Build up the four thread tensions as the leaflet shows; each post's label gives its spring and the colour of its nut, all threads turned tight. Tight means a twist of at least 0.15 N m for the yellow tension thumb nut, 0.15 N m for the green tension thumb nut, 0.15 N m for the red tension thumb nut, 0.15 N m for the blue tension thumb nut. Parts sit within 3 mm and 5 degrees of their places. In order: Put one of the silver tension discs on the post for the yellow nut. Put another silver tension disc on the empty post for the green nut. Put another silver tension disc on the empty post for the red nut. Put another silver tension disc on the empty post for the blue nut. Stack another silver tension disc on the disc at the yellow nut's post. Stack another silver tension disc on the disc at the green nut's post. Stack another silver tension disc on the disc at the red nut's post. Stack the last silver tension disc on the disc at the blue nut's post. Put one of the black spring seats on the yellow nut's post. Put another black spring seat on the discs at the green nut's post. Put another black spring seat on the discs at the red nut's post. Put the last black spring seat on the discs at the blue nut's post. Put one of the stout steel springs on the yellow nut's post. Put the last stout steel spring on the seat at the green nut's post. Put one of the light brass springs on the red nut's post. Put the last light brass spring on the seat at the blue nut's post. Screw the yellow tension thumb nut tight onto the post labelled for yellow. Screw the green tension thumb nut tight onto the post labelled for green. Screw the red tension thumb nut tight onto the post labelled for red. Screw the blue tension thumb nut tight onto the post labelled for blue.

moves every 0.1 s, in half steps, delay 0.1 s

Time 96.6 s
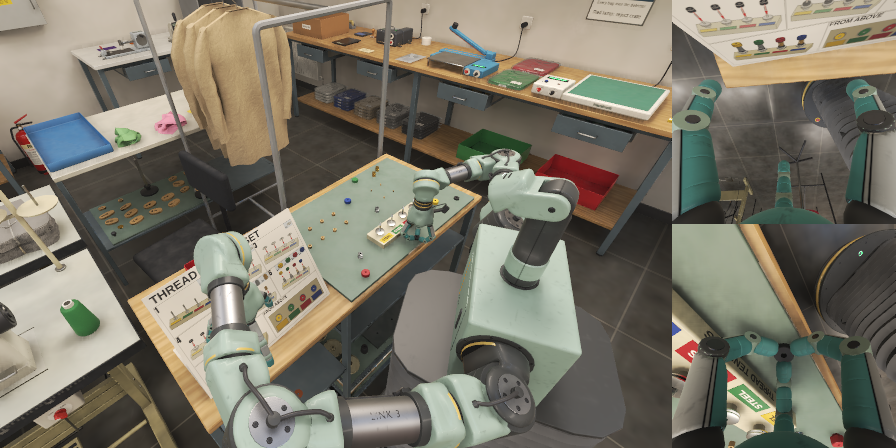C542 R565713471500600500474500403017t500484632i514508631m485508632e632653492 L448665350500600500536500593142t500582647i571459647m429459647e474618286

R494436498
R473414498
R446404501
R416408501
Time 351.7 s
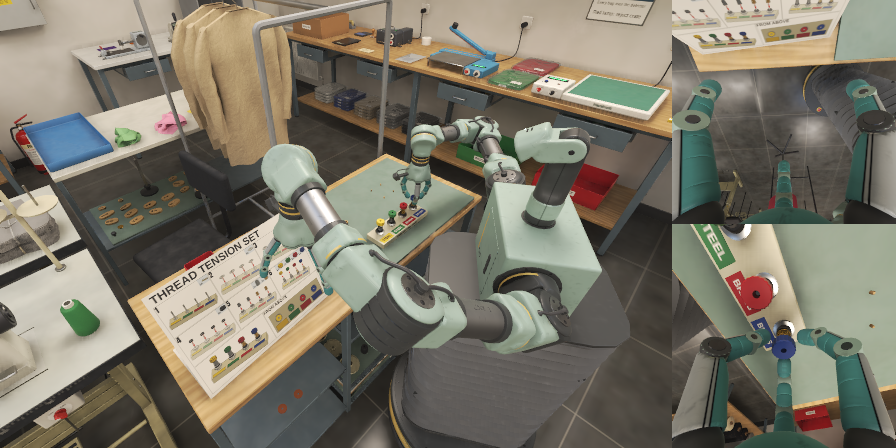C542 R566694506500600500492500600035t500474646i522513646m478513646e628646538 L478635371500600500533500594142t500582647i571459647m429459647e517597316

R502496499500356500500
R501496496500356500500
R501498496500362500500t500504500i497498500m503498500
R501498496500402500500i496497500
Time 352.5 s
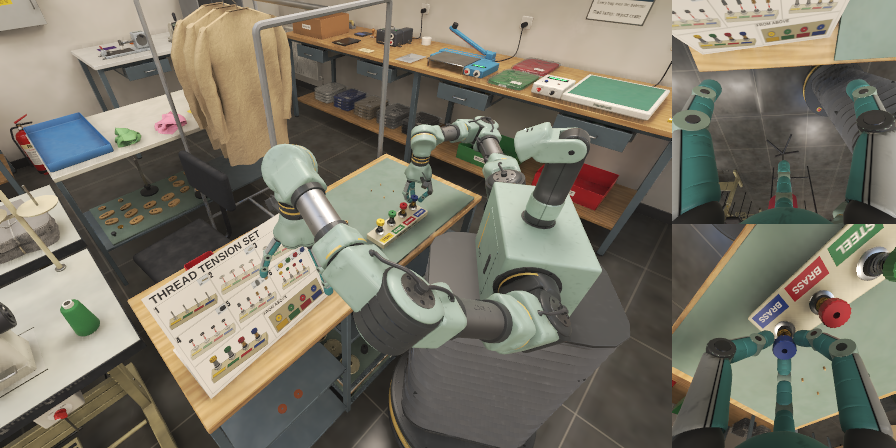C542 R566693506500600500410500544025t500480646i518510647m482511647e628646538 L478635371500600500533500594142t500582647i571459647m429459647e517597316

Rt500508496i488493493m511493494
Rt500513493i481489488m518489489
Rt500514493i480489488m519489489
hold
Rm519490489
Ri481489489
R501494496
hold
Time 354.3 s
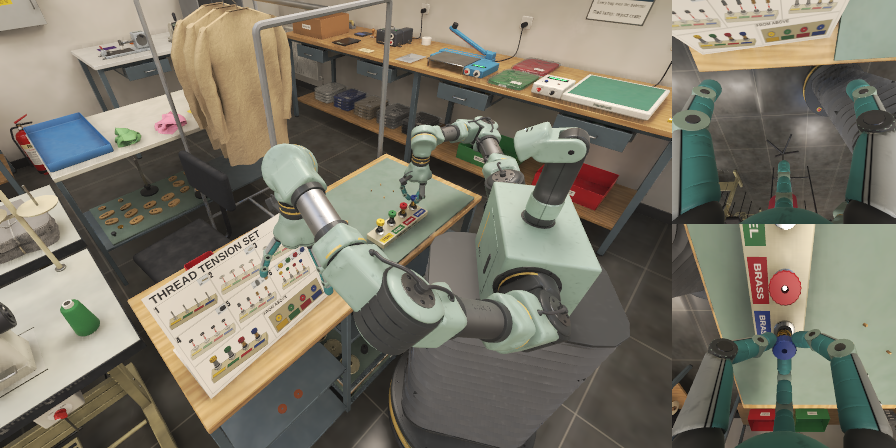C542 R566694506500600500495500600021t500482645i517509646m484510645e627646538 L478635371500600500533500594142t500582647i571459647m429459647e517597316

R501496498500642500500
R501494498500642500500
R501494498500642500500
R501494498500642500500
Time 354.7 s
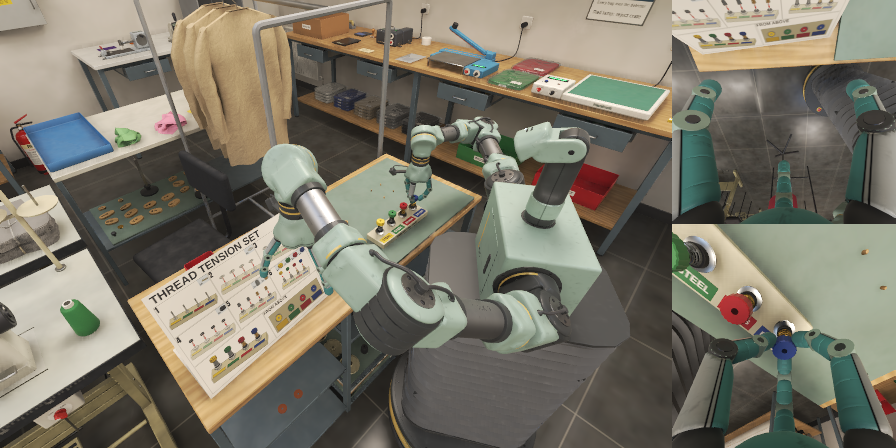C542 R566694506500600500567500574021t500482645i517509646m484510645e627646538 L478635371500600500533500594142t500582647i571459647m429459647e517597316

R502494499502642501500
R502494499502642501500
R503494497500642500500
R502494499500642500500
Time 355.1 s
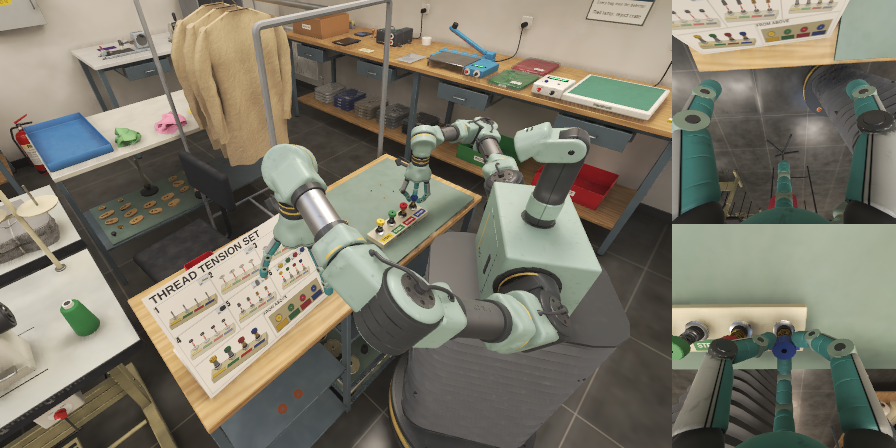C542 R566694506500600500600500504021t500482645i517509646m484510645e627646538 L478635371500600500533500594142t500582647i571459647m429459647e517597316

R502496499500642500500
R502494499500642500500
R503494497500642500500
R503494497500640500500m517488489
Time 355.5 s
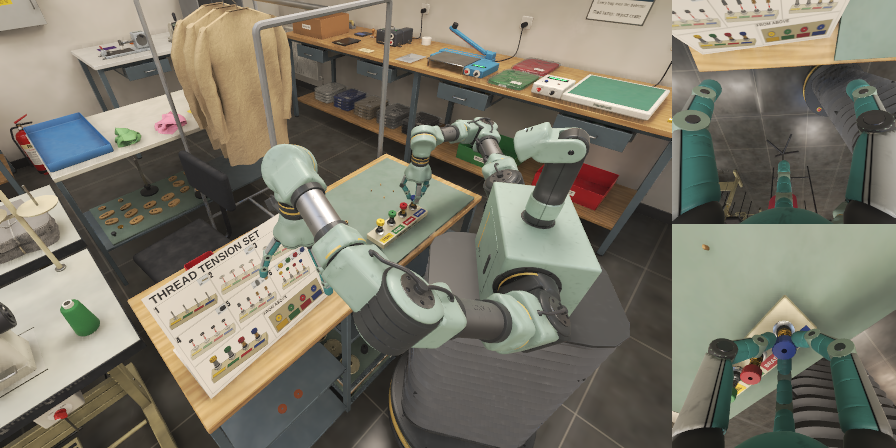C542 R566694506500600500573500432021t500482645i517508646m484510645e627646538 L478635371500600500533500594142t500582647i571459647m429459647e517597316

R503494497500622500500
R503496497500604500500i480491488
R503496497500588500500
R503494497500582500500
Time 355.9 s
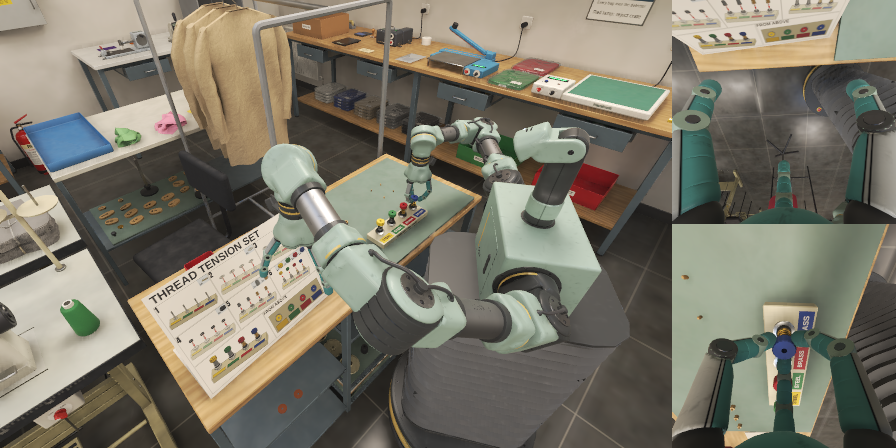C542 R566694506500600500515500401021t500482645i517508646m484510645e627647538 L478635371500600500533500594142t500582647i571459647m429459647e517597316

R503494497500578500500
R503494497500576500500t500514493i479492489
R503494497500562500500
R503494497500546500500
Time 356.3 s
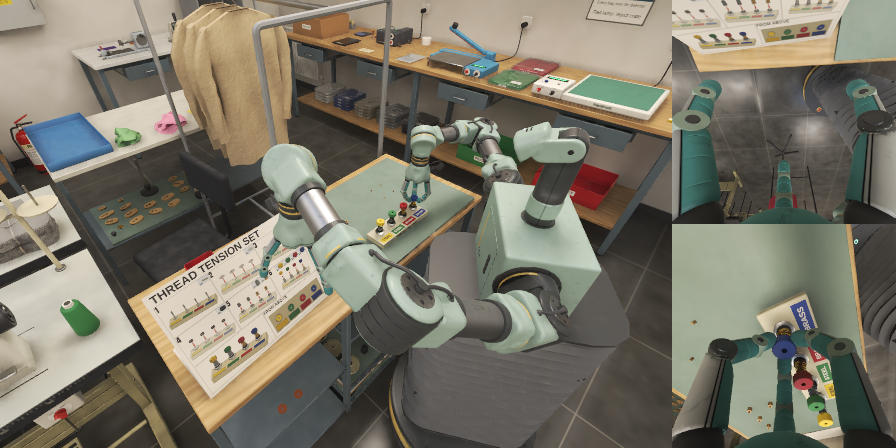C542 R566694506500600500472500404021t500482645i517508646m485510645e627647538 L478635371500600500533500594142t500582647i571459647m429459647e517597316

R503494497500534500500
R504494495500530500500
R506496495500528500500i478494488m515487490
R506496495500526500500
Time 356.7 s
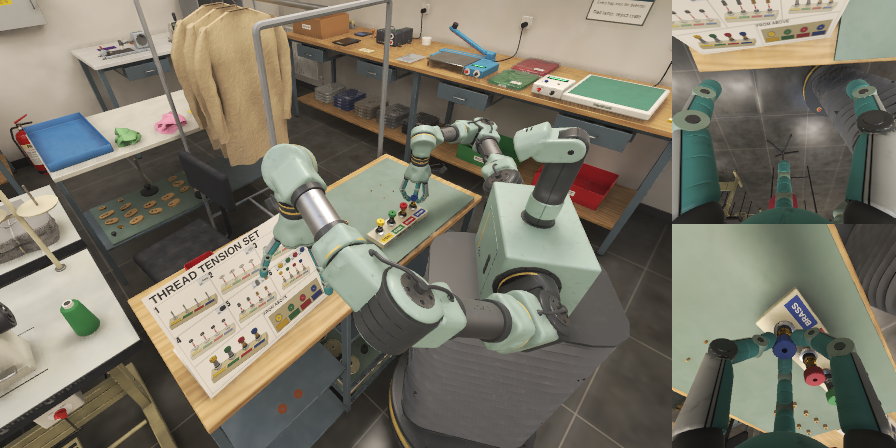C542 R566694506500600500453500412021t500482645i518507646m485510645e627647538 L478635371500600500533500594142t500582647i571459647m429459647e517597316

R506494495500526500500
R504494495500526500500
R504494495500526500500
R503496497500498500500i477495488
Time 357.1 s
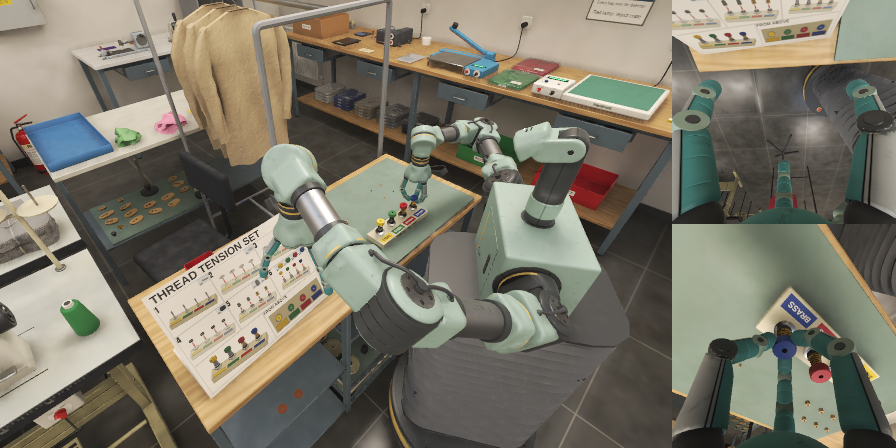C542 R566694506500600500441500419021t500482645i518507646m485510645e627647538 L478635371500600500533500594142t500582647i571459647m429459647e517597316

hold
hold
hold
hold
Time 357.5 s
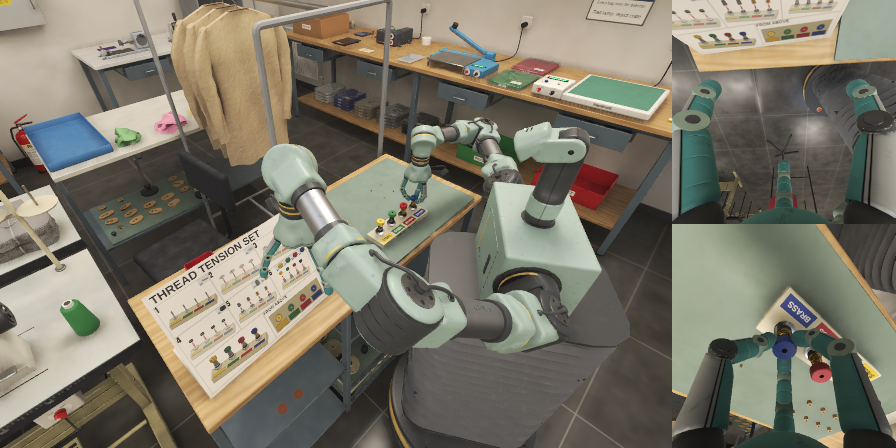C542 R566694506500600500443500418021t500482645i517508646m485509645e627647538 L478635371500600500533500594142t500582647i571459647m429459647e517597316

R503496497500522500500
R503496497500544500500t501515492i475493487m517487489
R503496497500564500500
R503496497500568500500t501516492i474493486m517486489
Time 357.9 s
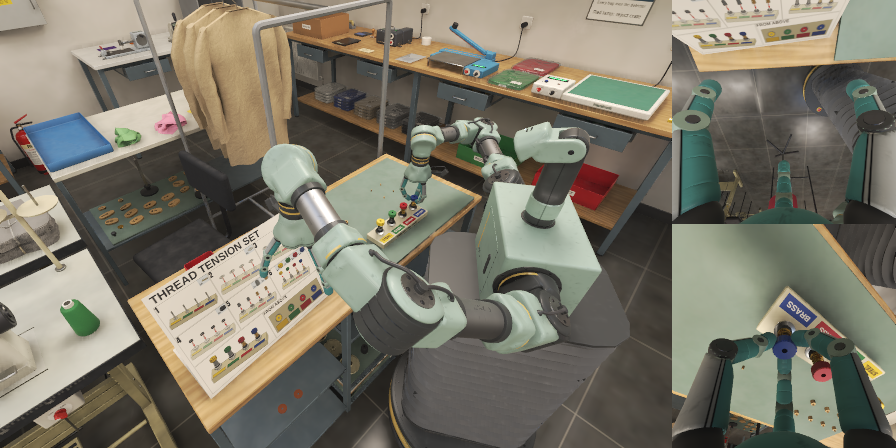C542 R566694506500600500433500426020t500482645i517508646m485510645e627647538 L478635371500600500533500594142t500582647i571459647m429459647e517597316

R503496497500552500500i474494486
Rt501516492m515484489
hold
Rt501515492i475498487m516481487
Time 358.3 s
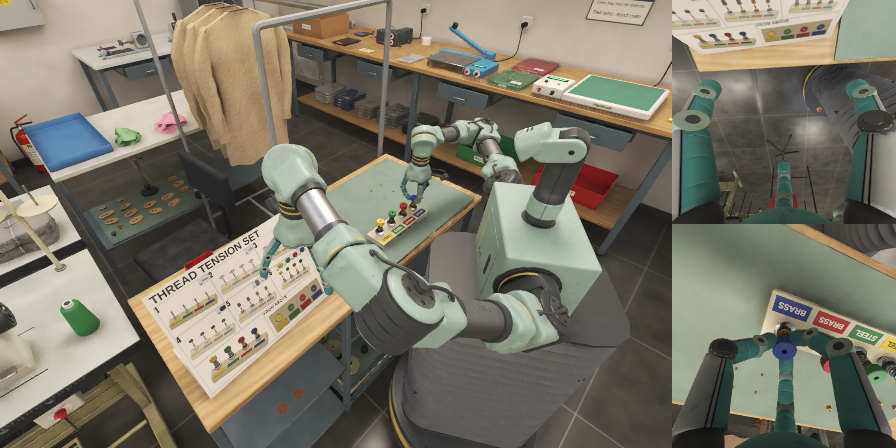C542 R567694506500600500416500446020t500482645i517505645m485512646e627647538 L478635371500600500533500594142t500582647i571459647m429459647e517597316

hold
Rt501515492i475499487m515481487
R501496498500514500500
R501496498500536500500t501515492i474500487m515480487
R501496498500556500500
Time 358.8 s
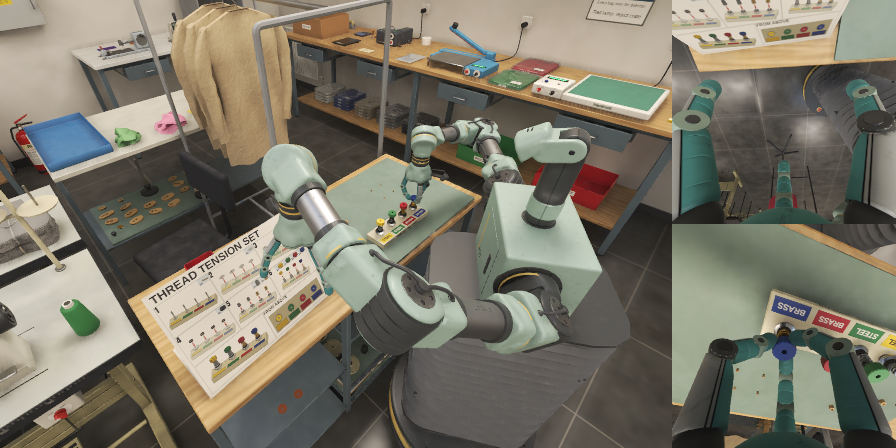C542 R567694506500600500414500449020t500483645i517505645m485512645e627647538 L478635371500600500533500594142t500582647i571459647m429459647e517597316

R501496498500568500500t501515492i473501487m515478487
R501496498500560500500
R501496498500540500500t501514493i473505487m513475487
hold
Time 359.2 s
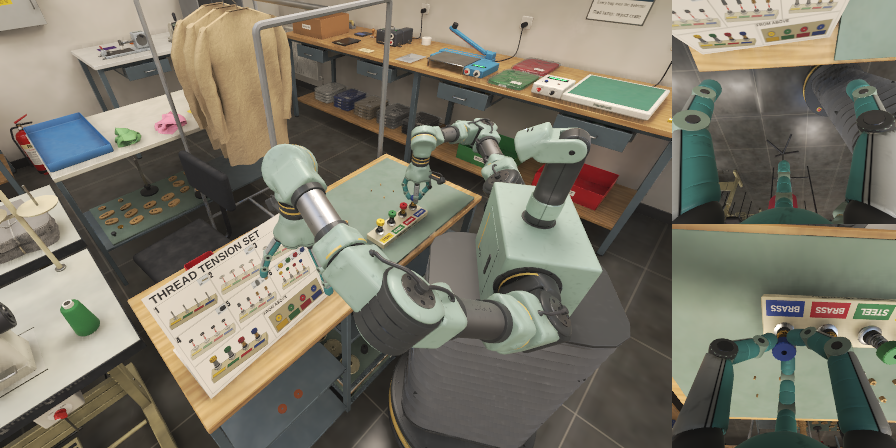C542 R567694505500600500402500479019t500483645i516503645m486514645e627647538 L478635371500600500533500594142t500582647i571459647m429459647e517597316

R500496500t501514492i473507487m512472486
hold
hold
Rt501508497i487499495m509488494
R500494500t500500501i500500501m501500500
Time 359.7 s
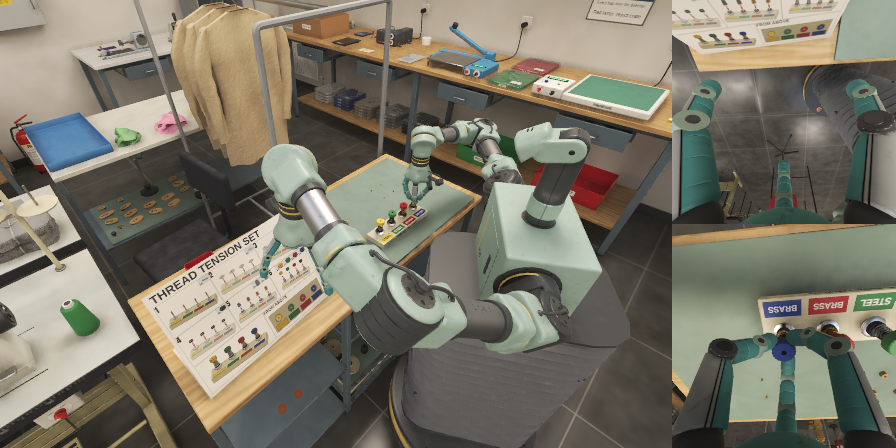C542 R567694505500600500401500483019t500483644i516503645m486514645e627647538 L478635371500600500533500594142t500582647i571459647m429459647e517597316

Rt500499500i501501500m499501500
Rt500498499i501503499m497501500
Rt500497499i502504499m495501500
Rt500494500i505507500m493501500
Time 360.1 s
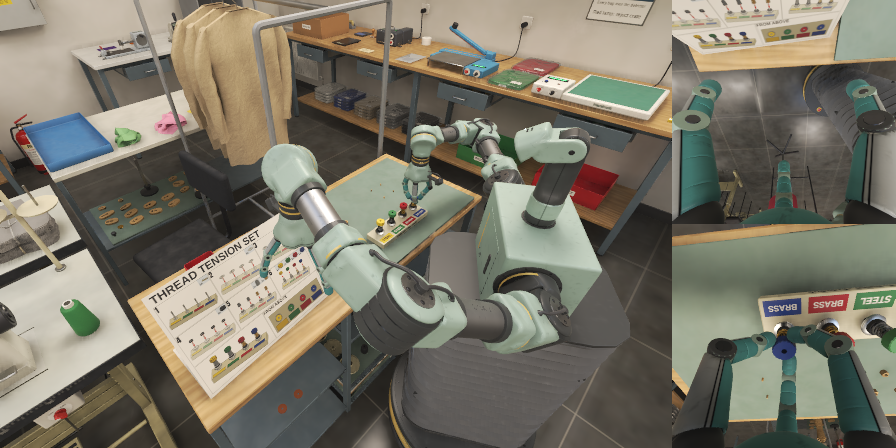C542 R566694506500600500401500484025t500480645i520502645m485516645e627647538 L478635371500600500533500594142t500582647i571459647m429459647e517597316

Rt500493501i506508501m493499501
Ri504509501m494498501
Rt500497501i501506501m496498501
hold
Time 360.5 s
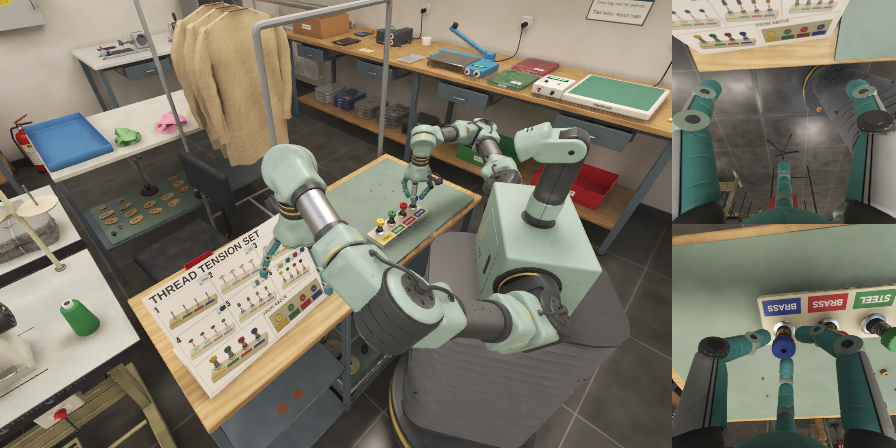C542 R566693506500600500401500484038t500473646i525512646m478515646e627647538 L478635371500600500533500594142t500582647i571459647m429459647e517597316

R502500499
hold
Rm499500500
hold
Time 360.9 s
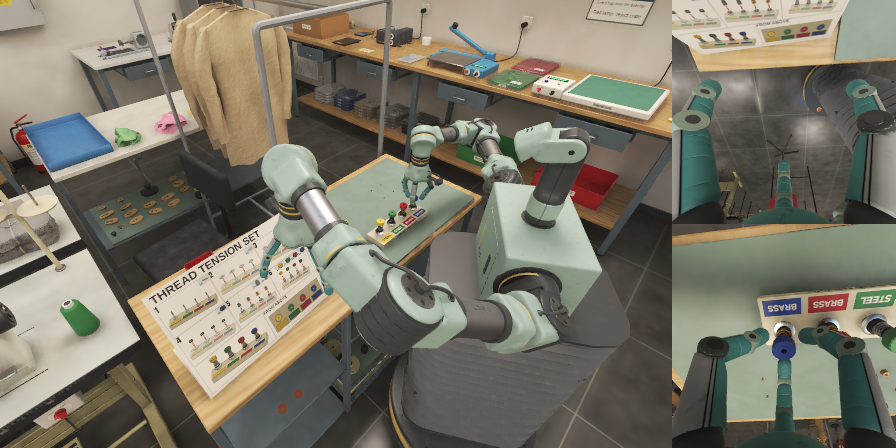C542 R566694506500600500401500484039t500472646i524514646m476514646e627647538 L478635371500600500533500594142t500582647i571459647m429459647e517597316

hold
R503482497
R503462497t500495500i504503500m495502500
R501430498t500486500i512507500m488506500
R501406498t500481500i517510500m483510500
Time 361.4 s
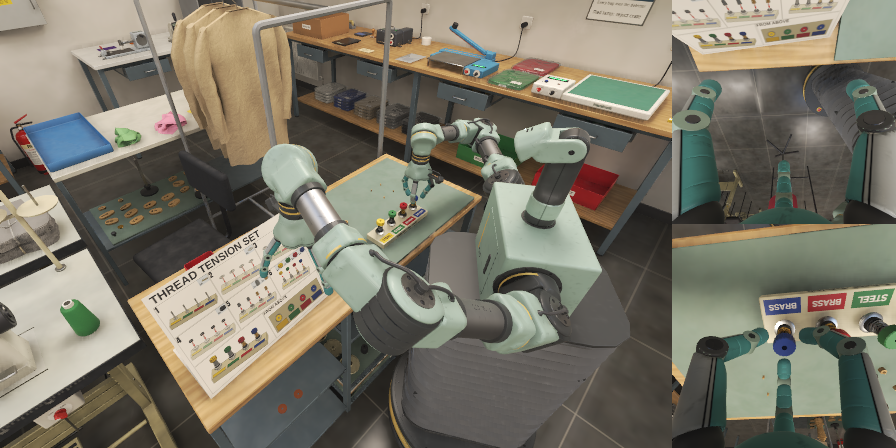C542 R566689506500600500401500484049t500467646i528516646m472516646e626647538 L478635371500600500533500594142t500582647i571459647m429459647e517597316

R501386498
R503378497t500492500i508505500m492505500
R504392495
R504412495
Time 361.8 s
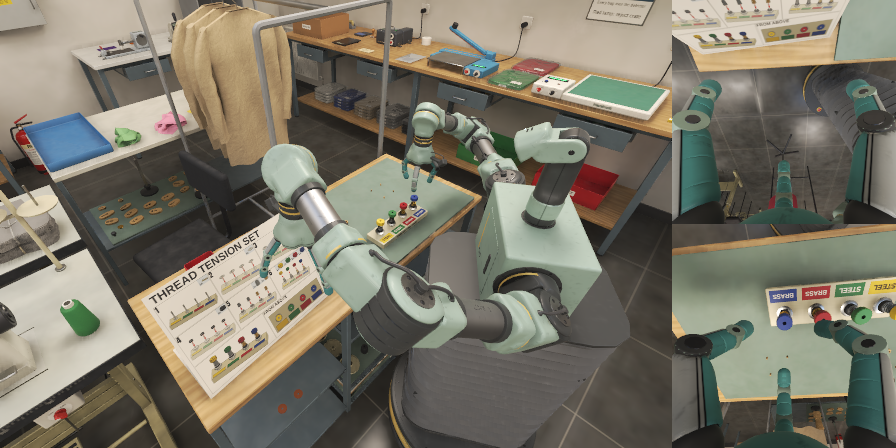C542 R566671506500600500401500484078t500453646i541524646m459524647e618645539 L478635371500600500533500594142t500582647i571459647m429459647e517597316

R504430495500500500500
R501442496
R501450496
R503464497
